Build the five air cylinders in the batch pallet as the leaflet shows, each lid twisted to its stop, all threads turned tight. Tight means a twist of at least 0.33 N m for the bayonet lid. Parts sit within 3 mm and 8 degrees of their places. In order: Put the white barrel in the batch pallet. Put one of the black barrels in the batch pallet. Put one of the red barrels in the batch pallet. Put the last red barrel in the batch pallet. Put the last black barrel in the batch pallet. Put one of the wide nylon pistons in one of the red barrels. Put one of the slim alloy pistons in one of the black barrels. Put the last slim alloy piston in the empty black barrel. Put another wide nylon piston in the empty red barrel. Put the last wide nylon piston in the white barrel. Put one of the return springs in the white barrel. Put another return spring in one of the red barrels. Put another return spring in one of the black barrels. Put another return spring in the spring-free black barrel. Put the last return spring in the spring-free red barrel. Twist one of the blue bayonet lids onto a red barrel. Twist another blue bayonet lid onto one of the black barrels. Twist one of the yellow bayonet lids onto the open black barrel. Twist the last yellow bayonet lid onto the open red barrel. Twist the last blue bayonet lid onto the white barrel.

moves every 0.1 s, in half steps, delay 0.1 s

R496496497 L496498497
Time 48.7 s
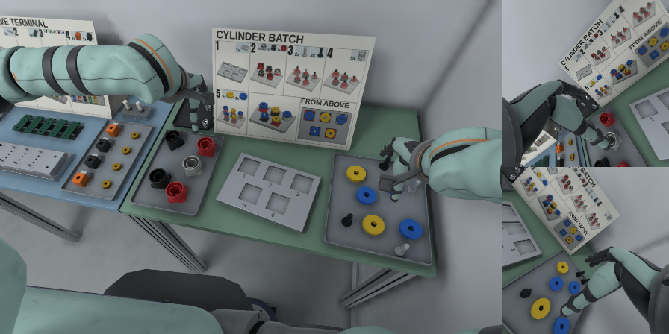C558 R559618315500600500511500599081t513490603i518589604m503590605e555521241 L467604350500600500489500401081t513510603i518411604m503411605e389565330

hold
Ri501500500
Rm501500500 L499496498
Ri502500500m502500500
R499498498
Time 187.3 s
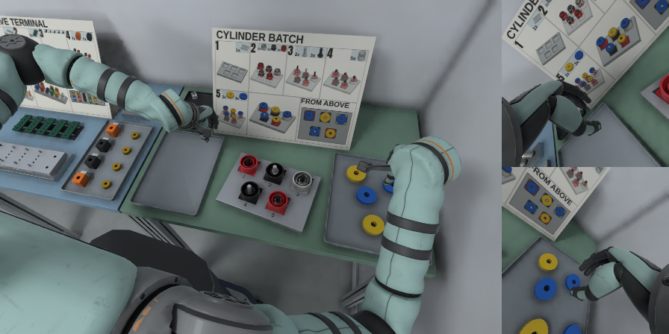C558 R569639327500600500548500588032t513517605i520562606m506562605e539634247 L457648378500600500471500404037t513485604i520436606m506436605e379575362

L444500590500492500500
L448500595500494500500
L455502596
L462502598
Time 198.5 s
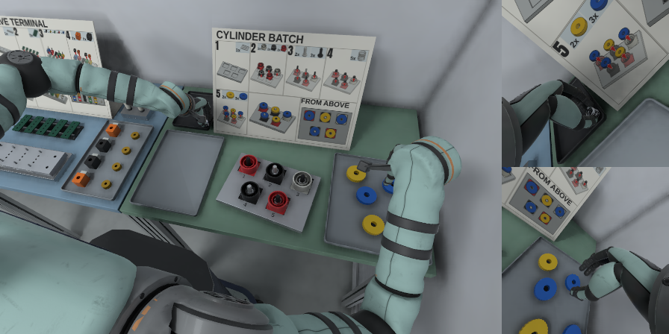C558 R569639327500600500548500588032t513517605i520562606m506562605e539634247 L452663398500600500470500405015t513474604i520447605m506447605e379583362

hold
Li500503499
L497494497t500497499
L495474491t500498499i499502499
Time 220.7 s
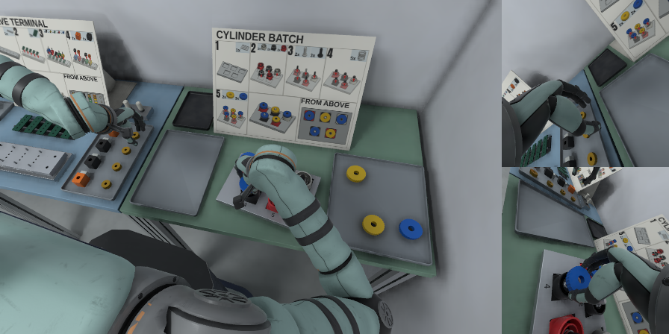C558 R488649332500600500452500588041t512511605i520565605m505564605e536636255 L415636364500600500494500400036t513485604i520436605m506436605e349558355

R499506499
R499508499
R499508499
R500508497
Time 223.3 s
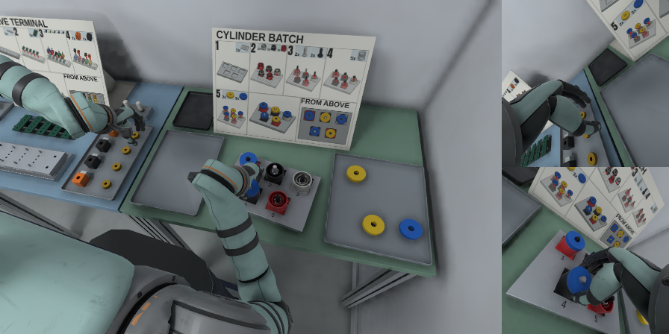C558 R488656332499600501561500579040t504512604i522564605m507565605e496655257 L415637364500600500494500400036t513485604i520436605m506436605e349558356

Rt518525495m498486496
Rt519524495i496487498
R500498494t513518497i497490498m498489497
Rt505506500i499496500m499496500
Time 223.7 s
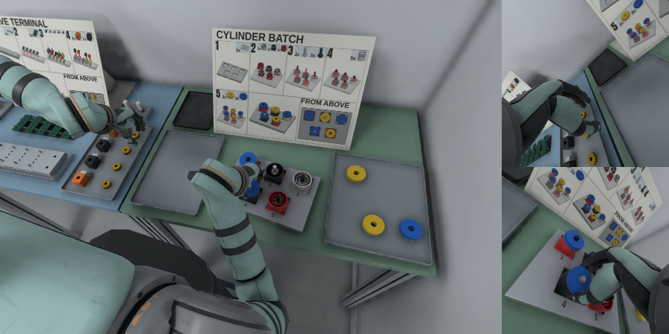C558 R489656332500600500562500579040t506512604i521565606m507566605e495655257 L415637364500600500494500400036t513485604i520436605m506436605e349558355

R500498497t499499500i501500500m501500500
Rt499498500i500501500m500501500
Rt500498500i500501500m500501500
Rt500498500i499502500m500502500
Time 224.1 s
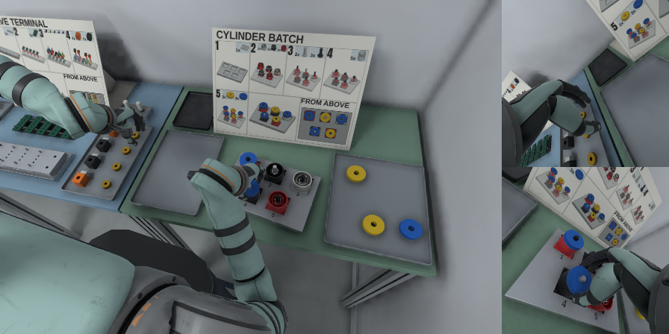C558 R488656332500600500563500578045t505510604i522567606m507568606e495655257 L415636364500600500494500400036t513485604i520436605m506436605e349558355

R502494496t501494500i499505500m500505500
R502476496t504491500i499511499m499511499
R504458499t506488500i499514499m499514499
R518462502t506489501i499512500m499512500
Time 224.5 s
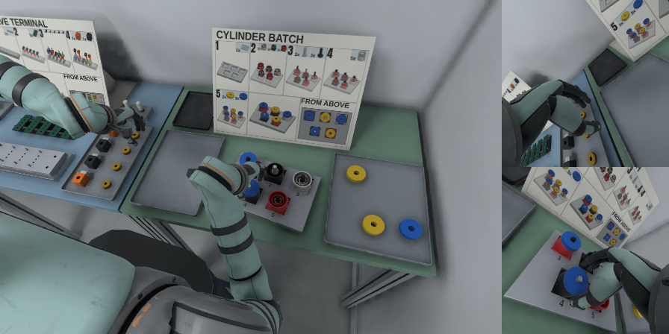C558 R489651331500600500563500577063t508502604i521577605m506578605e490655259 L415636364500600500494500400036t513485604i520436605m506436605e349558355

R537474505m499506500e512496519
R565484509500498500500
R593492514500496500500t501500500e575488506
R604494515501496499500e599480497
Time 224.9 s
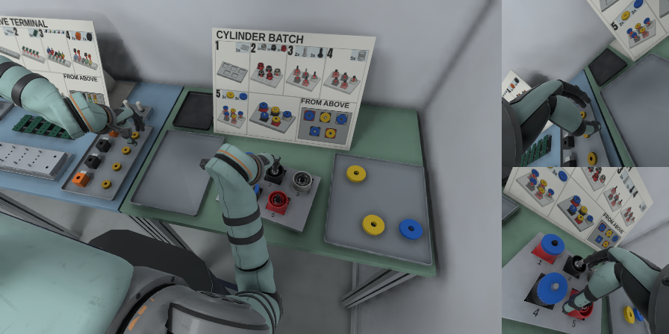C558 R503648334500600499562501578077t512495605i520584606m505584605e498654262 L415637364500600500494500400036t513485604i520436605m506436605e349558355

R605494513501496499500e601474490
R604496515501496499500t501500500e593470487
R601498514501496499500e585466484
R601500514501496499500
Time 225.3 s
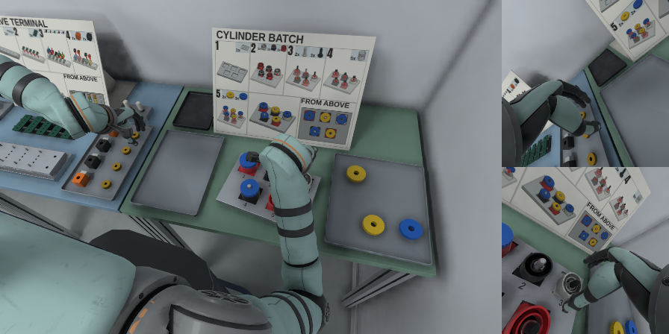C558 R523648337500600500560500580077t512495605i520584606m505584605e514649261 L415636364500600500494500400036t513485604i520436605m506436605e349558355

R602502516500494500500
R602506516
R598510514501496499500
R586514512
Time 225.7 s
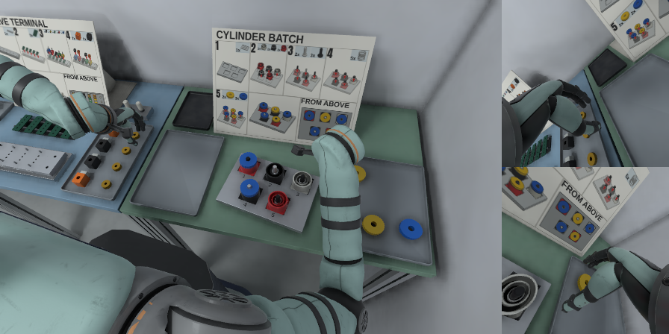C558 R549649342500600499556501583077t513495605i520584606m505584605e531640258 L415636364500600500494500400036t513485604i520436605m506436605e349558355

R570518510501498499500
R546522507501498499500
R525524502
R507522499
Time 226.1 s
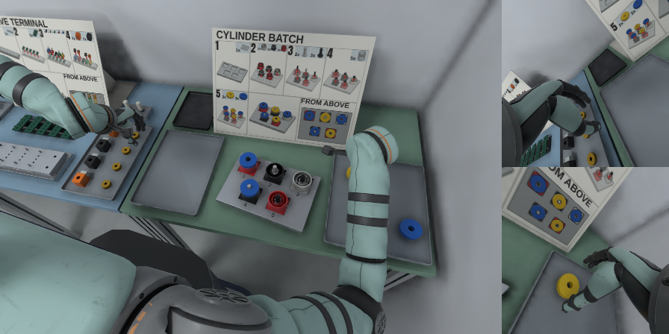C558 R560654344500600500555501583077t513495605i520584606m505584605e534637257 L415636364500600500494500400036t513485604i520436605m506436605e349558355

R499516499
R497508500
hold
hold
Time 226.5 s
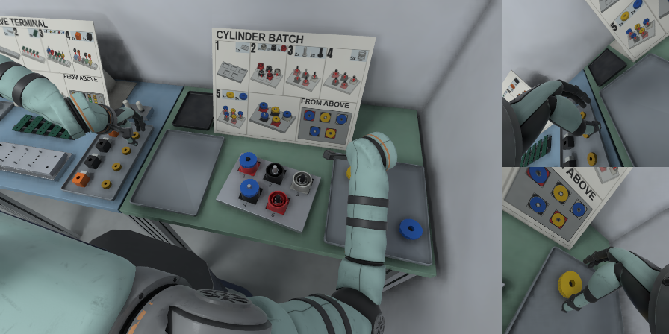C558 R560657344500600500555500583077t513495605i520584606m505584605e534638256 L415636364500600500494500400036t513485604i520436605m506436605e349558355

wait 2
R499508496t500505500i500495500m500494500
R499518496t500511500i500490500m500489500
R499524496t500511500i500489500m500488500
R499526496t500510499i500490499m500488500
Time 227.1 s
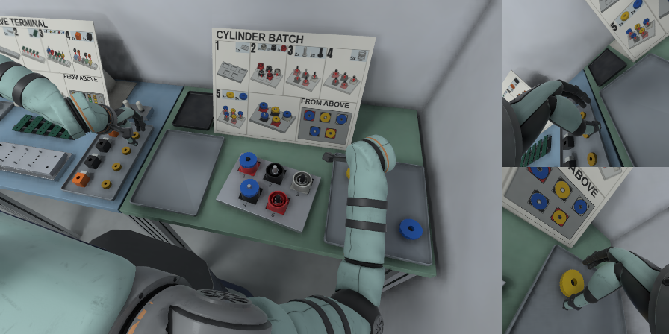C558 R560660344500600500555500583062t513502605i520576606m505576605e533639255 L415636364500600500494500400036t513485604i520436605m506436605e349558355

R499518499t500510500i500490500m500488500
R499508499t500511500i500489500m500489500
R499502499t500505500i500498500m500498500
Rt501519497i499493499m500493498
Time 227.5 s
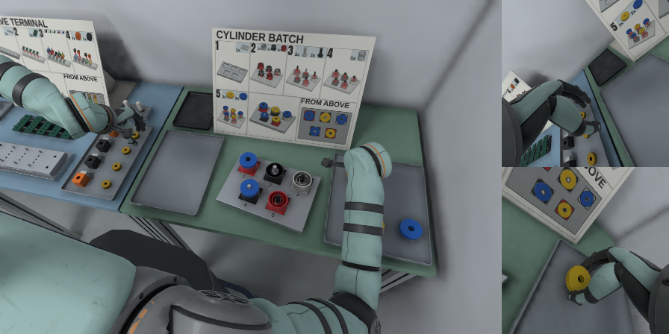C558 R561664344500600500555500583044t513510605i520566606m505566606e532640255 L415636364500600500494500400036t513485604i520436605m506436605e349558355

Rt503534490i498486497m500486495
Rt504539487i498481496m500482494
R499496499500498500500
R494474500500496500500t504539485i498478495m499479493
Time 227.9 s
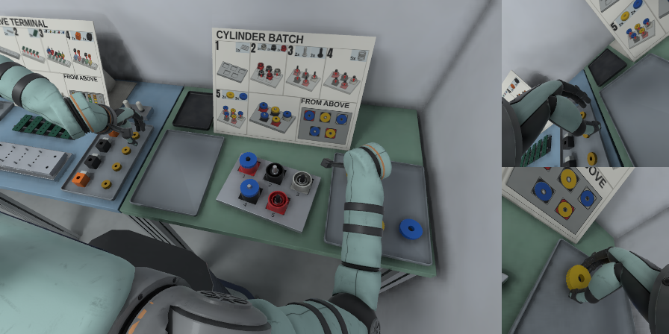C558 R560664343500600500555500583041t513513605i520566605m505566605e532640254 L415636364500600500494500400036t513485604i520436605m506436605e349558356

R486450499501492499500
R462434499500484500500t504538486m499480493
R436428500500478500500t503536488i498480496m500481494
R415440501500472500500t503533489i498481496m500482495
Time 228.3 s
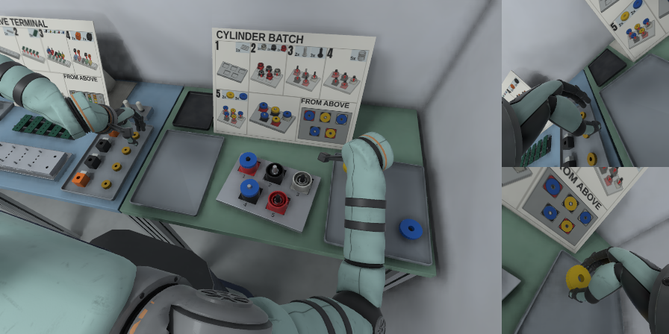C558 R553651344501600500545499589040t513513605i520566605m504565605e534638256 L415636364500600500494500400036t513485604i520436605m506436605e349558355

R404458500499470501500t502531490i498483496m500484495
R398472502500468503500t502529492i498484497m500485496
R395480502500468503500t502527493i499485497m501486496
R392488502499470501500e479512521
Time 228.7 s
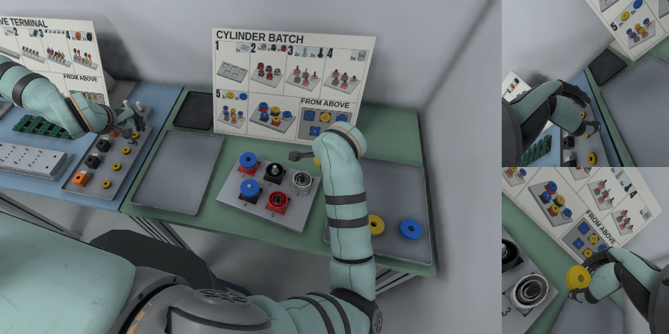C558 R534645344501600501526499597041t513512605i520566605m504565605e533638257 L415636364500600500494500400036t513485604i520436605m506436605e349558355

R395494502499470501500t502527493
R405498501500474500500i498486497
R421500501501482501500
R443504499500490503500t502530492i498485497m499485496
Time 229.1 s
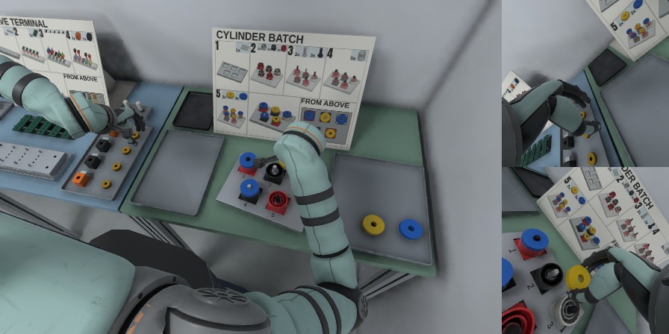C558 R510645345501600501505499600041t513512605i520566605m506565605e528641262 L415636364500600500494500400036t513485604i520436605m506436605e349558356

R465508499499494501500t502532491i498484497m499484495
R480512499t503533490i498483497
R493512498
R500506497t503532490
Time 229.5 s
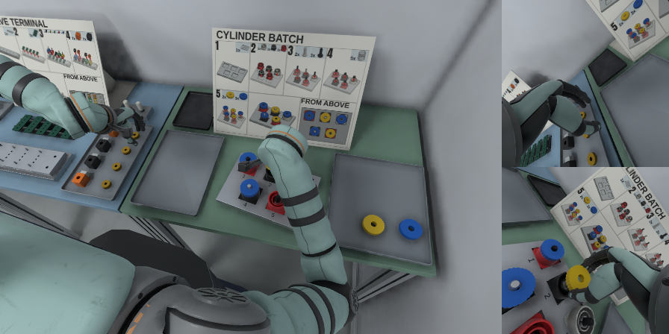C558 R505648345500600500503500600041t513512605i520566605m505565605e526642263 L415636364500600500494500400036t513485604i520436605m506436605e349558356

hold
hold
hold
R500498500
R501502499
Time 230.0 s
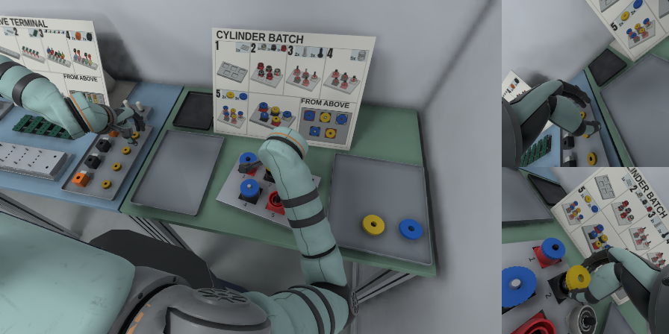C558 R506648345500600500503500600041t513513604i520566605m505565605e526642262 L415636364500600500494500400036t513485604i520436605m506436605e349558355

R501504499
R500506497
R499508499t502531491
R499508499
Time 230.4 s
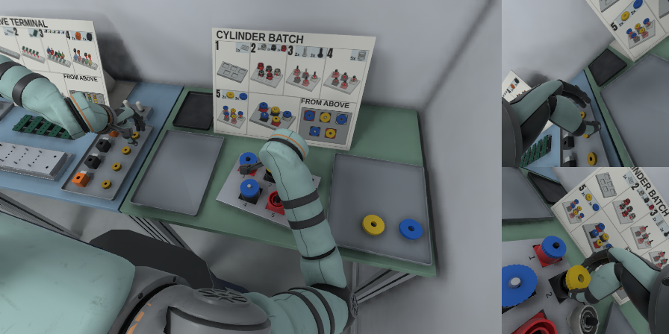C558 R506650345500600500503500600041t513513604i520566605m505565605e525643261 L415636364500600500494500400036t513485604i520436605m506436605e349558355

R499506499
R499506499
R500508497
R500508497
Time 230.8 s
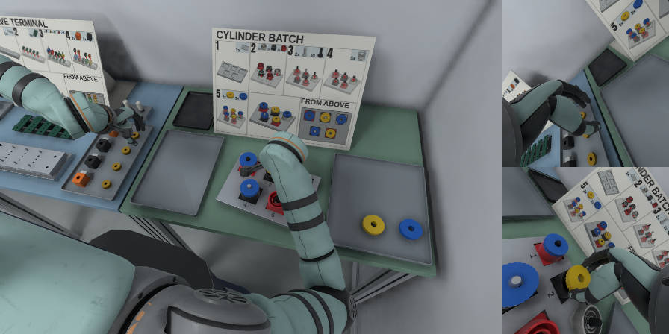C558 R506653345500600500503500600041t513513604i520566605m505565605e525644260 L415636364500600500494500400036t513485604i520436605m506436605e349558355

R499508499
R499508499e492508497
R499508499
R499508499
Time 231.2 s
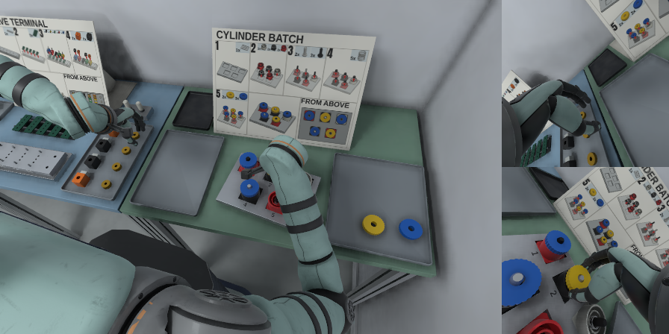C558 R506655345500600500503500600041t513513604i520566605m505565605e523645259 L415637364500600500494500400036t513485604i520436605m506436605e349559355

R500504497
hold
hold
hold
R500502497500538500500
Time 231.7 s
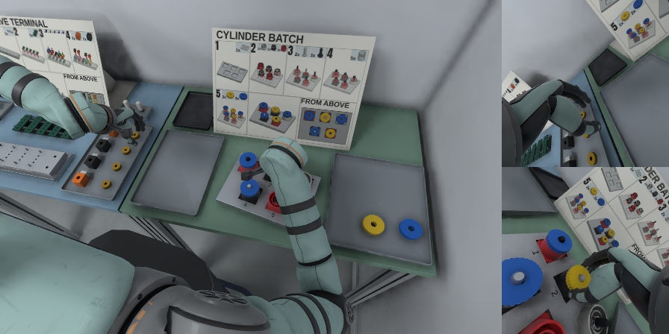C558 R506655345500600500503500600041t513513604i520566605m505565605e523645259 L415636364500600500494500400036t513485604i520436605m506436605e349558355

R500502497500576500500
R499502499500592500500
R497502497500596500500e403526541
R497502497499586499500e428510540
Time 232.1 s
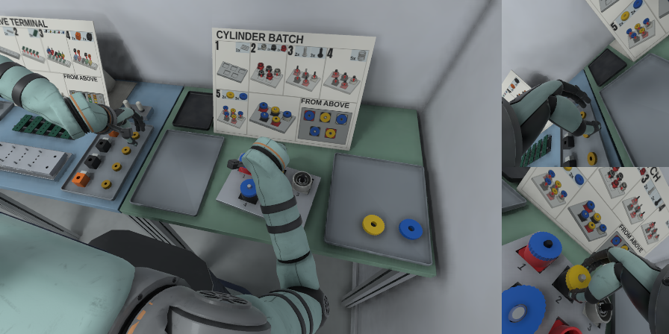C558 R506656345499600500555500584041t512513604i520566605m505565605e506651265 L415636364500600500494500400036t513485604i520436605m506436605e349559356

R500500497499570499500
R502500496501554499500
R500500494500542497500t509529492i498485497m499484496
R500500494499534499500e461498519
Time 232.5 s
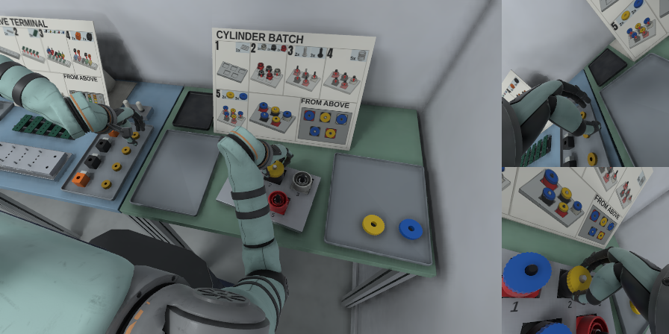C558 R505656345499600501585500552040t507513604i521565605m506566605e495652270 L415637364500600500494500400036t513485604i520436605m506436605e349558356

R500500494500526500500t511529493i497485497
R502500496500516500500t513528493
Rt515527493i495486497
Rt516526494
